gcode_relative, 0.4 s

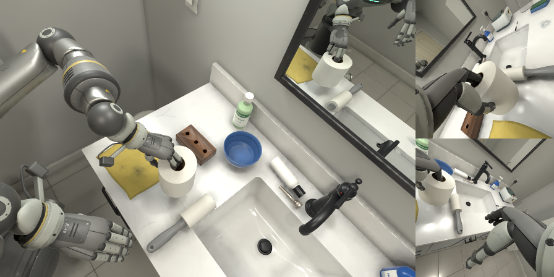R 606 52 233, 0 0 -100, 100 0 0, 81, tips 13 -10 103, 18 89 104, 3 90 105, -11 90 102, -24 88 86. L 681 254 141, 13 0 -99, -99 0 -13, 27, tips 13 -20 104, 20 -58 105, 6 -60 105, -8 -34 50, -18 -34 44. Camera 760 -15 743, 4 52 -85, 99 11 11

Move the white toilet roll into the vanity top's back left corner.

T2 G91 G1 X3.4 Y23.3 Z1.0 A0.3 B-0.4 C1.0 S11.7
T2 M100 (ring) 0.0 -1.0 -0.5
